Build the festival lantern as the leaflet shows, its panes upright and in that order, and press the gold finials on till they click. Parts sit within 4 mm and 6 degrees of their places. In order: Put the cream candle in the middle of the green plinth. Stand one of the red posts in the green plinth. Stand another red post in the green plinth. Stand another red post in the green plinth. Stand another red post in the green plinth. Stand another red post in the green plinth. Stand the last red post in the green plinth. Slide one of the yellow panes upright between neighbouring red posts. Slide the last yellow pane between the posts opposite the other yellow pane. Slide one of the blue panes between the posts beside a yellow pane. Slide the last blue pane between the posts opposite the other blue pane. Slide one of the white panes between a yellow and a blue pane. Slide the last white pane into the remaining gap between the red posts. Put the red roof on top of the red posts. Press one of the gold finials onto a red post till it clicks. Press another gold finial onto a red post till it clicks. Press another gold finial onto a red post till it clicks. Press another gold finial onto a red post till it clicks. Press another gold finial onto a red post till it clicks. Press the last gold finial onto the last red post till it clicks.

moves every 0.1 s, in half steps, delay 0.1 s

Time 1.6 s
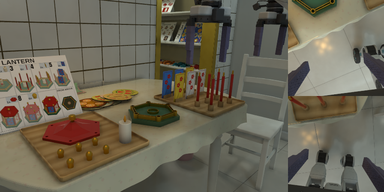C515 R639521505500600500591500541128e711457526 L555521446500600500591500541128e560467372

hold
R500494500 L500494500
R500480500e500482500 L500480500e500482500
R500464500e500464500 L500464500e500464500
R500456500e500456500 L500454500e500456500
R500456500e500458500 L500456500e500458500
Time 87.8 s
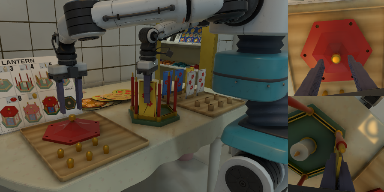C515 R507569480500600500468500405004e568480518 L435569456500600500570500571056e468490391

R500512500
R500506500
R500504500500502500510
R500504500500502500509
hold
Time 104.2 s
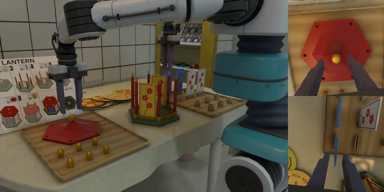C515 R537547570500600499562500422031e607473546 L435569456500600500570500571056e468490390

R501500504
hold
R500500500500500500500
hold
R499504498
R499522498500498500500
R497546499
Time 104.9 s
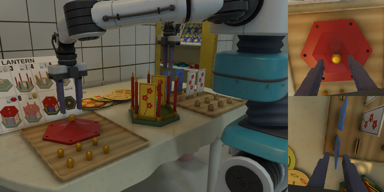C515 R537548571500600500565500424031e607473546 L435569456500600500570500571056e468490391

R497572499
R500586500
R500586500
R500574500
R500556500
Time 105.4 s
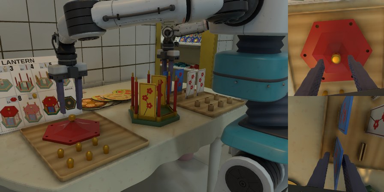C515 R537568571500600500566499425031e605483545 L435569456500600500570500571056e468490391

R500536500
R500518500
hold
hold
R500500500500500500470
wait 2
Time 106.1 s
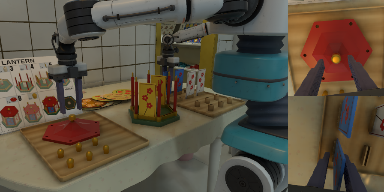C515 R537575571500600500566500425031e604487544 L435569456500600500570500571056e468490391

hold
hold
hold
R499496498
R499472498
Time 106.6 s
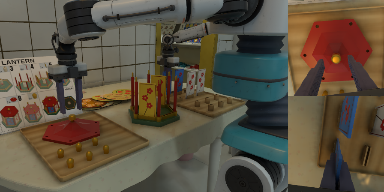C515 R537575571500600500566500425004e604487544 L435569456500600500570500571056e468490391

R500442500e506464506
R500416500
R502400499
R499396498
R495400493
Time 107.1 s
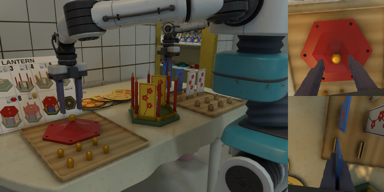C515 R537558571500600500566500425004e607478546 L435569456500600500570500571056e468490391

R488404485
R484406478
R478410467
R470416456
R462430446
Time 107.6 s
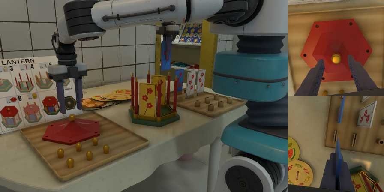C515 R533532566500600500566500425004e605466544 L435569456500600499570500571056e468490391

R455440437
R450452431
R448464425
R447476421e451476469
R444484420e449482465
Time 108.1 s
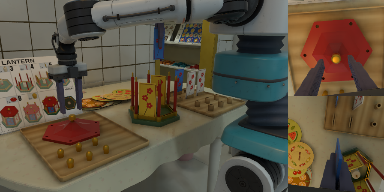C515 R520516546500600500566500425004e592457536 L435569456500600499570500571056e468490391

R442492419
R444498420
R446502424
R450506429
R461506444
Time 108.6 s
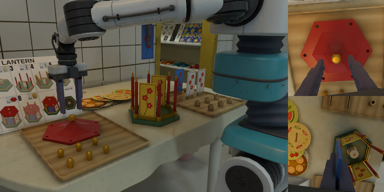C515 R506514526501600500566500425004e580456527 L435569456500600499570500571056e468490391

R473506461
R487504481
R496500495
hold
R500500500500502500500
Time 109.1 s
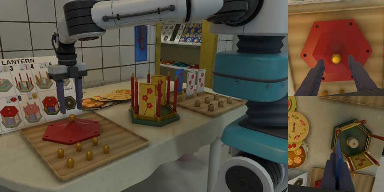C515 R500515516500600500566500425004e574457521 L435569456500600500570500571056e468490391

hold
R500500500
R500504500
R500528500
R500558500
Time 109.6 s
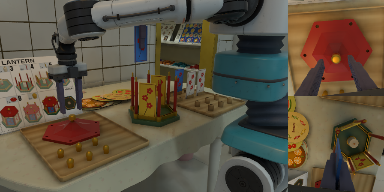C515 R499516516500600500565500424004e574457521 L435569456500600500570500571056e468490391

R501586502
R501602502
R500608500
R500608500
R500606500
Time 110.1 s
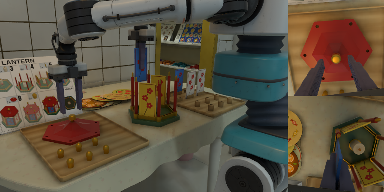C515 R500542517501600500565499424004e574468524 L435569456500600500570500571056e468490390

R499600498
R500580500
R500556500502498499500
R500536500504498499500
R501522502503500497500
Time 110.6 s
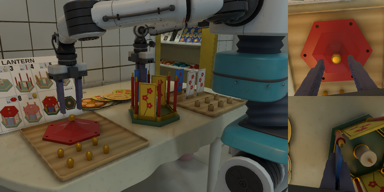C515 R500564516501600501566500425004e572481523 L435569456500600500570500571056e468490390

R496512499
R494508496
R497506499501500502500
R503506501498500505500
R506506500
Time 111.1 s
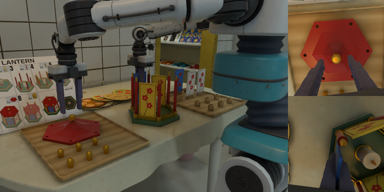C515 R499568516502600502566500425004e571483521 L435569456500600500570500571056e468490391

R508504497
R504504499
R500504500 L500500500
hold
hold
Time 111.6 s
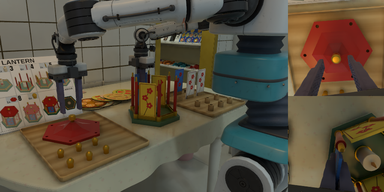C515 R500569516500600501566500425004e573484523 L435569456500600500570500571056e468490391

R500500500
hold
R500502500
R500508500
R500514500
R500514500
R500510500
R500506500
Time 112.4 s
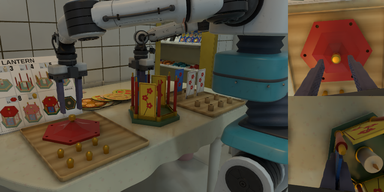C515 R500571516500600500566500425004e572485523 L435569456500600500570500571056e468490391

R500502500500500500510
R500502500500500500509
hold
hold
R500498500
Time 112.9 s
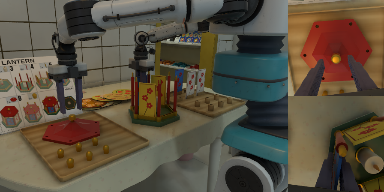C515 R500572516500600500566500425014e572486523 L435569456500600500570500571056e468490391

R501486497
R501468497
R499446503
R498428505
R499412503
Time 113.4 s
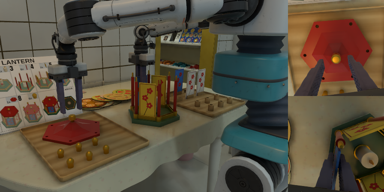C515 R500563517500600500566500425013e573482524 L435569456500600500570500571056e468490391

R500406500
R501418497499500498500e501450497
R502438499
R500454500
R501464502500500500518
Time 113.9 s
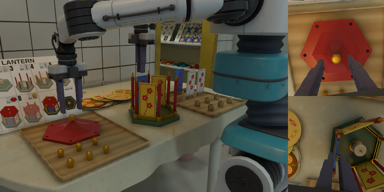C515 R500542517500600500566500425013e574469525 L435569456500600500570500571056e468489391

R512476515
R527488535
R546496558
R559504572
R565508581
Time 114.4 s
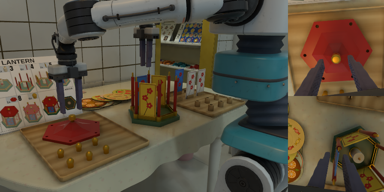C515 R509538528500600501566500425031e584466533 L435569456500600500570500571056e468490391

R567510582
R566512581
R566512581
R565512581
R565514581
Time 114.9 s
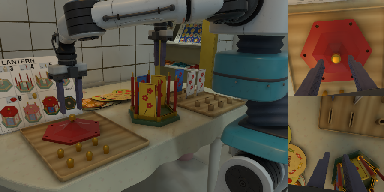C515 R525540549500600500566500425031e598468542 L435569456500600500570500571056e468490391

R566514581
R567514582
R565514583
R565514581
R563514577
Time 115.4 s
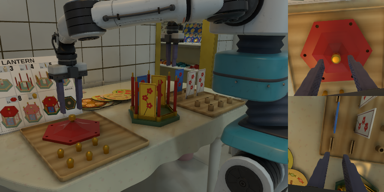C515 R543544572500600500566500425031e613471547 L435569456500600500570500571056e468490391

R559512572500500500500e525506506
R546510558e518502502
R531506540e509500501
R515504520
R505500507
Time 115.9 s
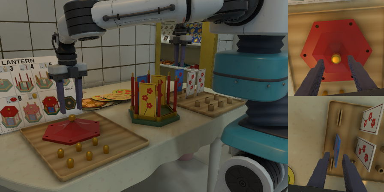C515 R556547587500600500566500425031e619472548 L435570456500600500570500571056e468490391

hold
hold
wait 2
R499524498
R499550496
R499572498
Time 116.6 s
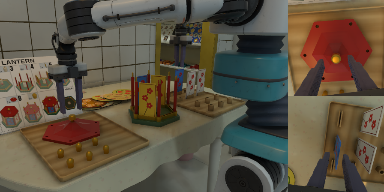C515 R556549587500600500566500425031e619473548 L435569456500600500570500571056e468490391

R500584500
R500586500
R500576500
R500556500
R500536500
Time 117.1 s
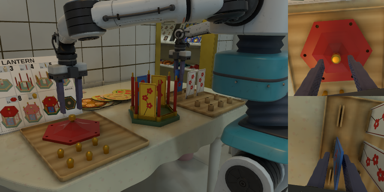C515 R556572587501600500566499425031e616485548 L435569456500600500570500571056e468490391

R498518501
hold
R500500500
R500500500500500500470
hold
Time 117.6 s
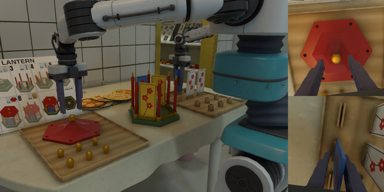C515 R556575587500600500566500425031e615486547 L435569456500600500570500571056e468490391

hold
hold
hold
hold
R502494499
R502472499
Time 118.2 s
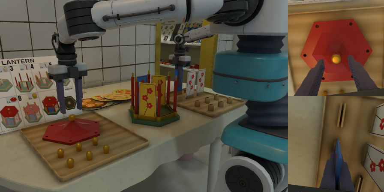C515 R556575587500600500566500425004e615486547 L435569456500600500570500571056e468490391

R500444500
R499416498
R499400498
R499394496
R499394492
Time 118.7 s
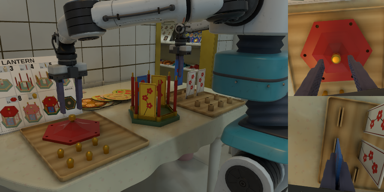C515 R556558587500600500566500425004e619478548 L435569456500600500570500571056e468490391

R495396480
R491400469e505452496
R487406456e504448492
R485414444e502456493
R480426431
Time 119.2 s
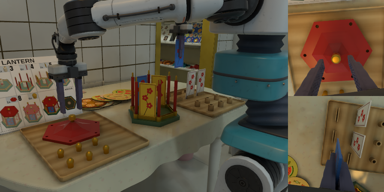C515 R554530580500600500566500425004e622465548 L435569456500600500570500571056e468490391

R476436419
R475450411
R473462406
R474474401
R473482399
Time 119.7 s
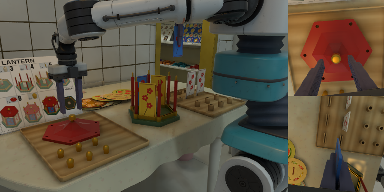C515 R548514558500600501566500425004e621457546 L435569456500600500570500571056e468490391

R471488398
R471496398e471480489
R472502397
R472504397
R471506398
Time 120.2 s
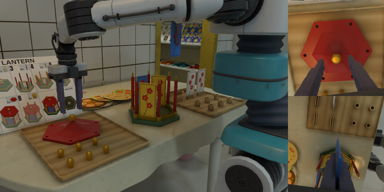C515 R540511529500600501566500425004e613452543 L435569456500600500570500571056e468489391

R471508398
R472510397
R473508399e445486471
R472508402e443484465
R474508407
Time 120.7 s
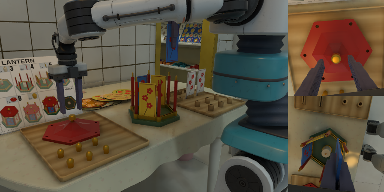C515 R533514501501600500566500425004e598449536 L435569456500600499570500571056e468490391

R480506426
R487504450
R493502475
hold
hold
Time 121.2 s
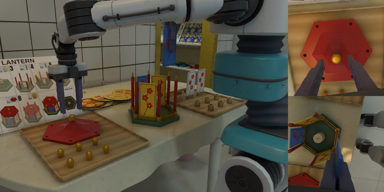C515 R528515484500600500566500425004e588447529 L435569456500600500570500571056e468490391

hold
R500528500
R500560500
R498588501
R498602501
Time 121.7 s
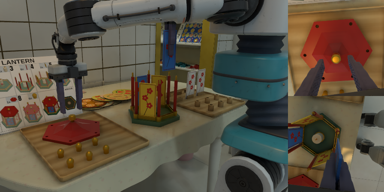C515 R528522484501600500566500425004e587450530 L435569456500600500570500571056e468490391

R500608500
R502608499e484544502
R500606500e483548500
R500600500e485548499
R500580500e486542496
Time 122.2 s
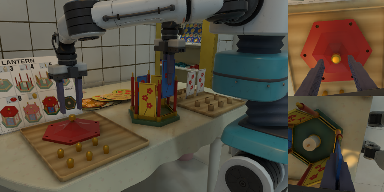C515 R528551484501600500566499425004e582464531 L435569456500600500570500571056e468489391

R500556500
R499536498499500503500
R502524499497500503500
R504512501497500503500
R507506502
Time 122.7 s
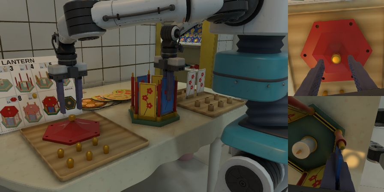C515 R528566484499600499566500425004e581472531 L435569456500600500570500571056e468490391

R503506501502502499500
R498508501503502497500
R494506502503500497500
R493502505
R497504503
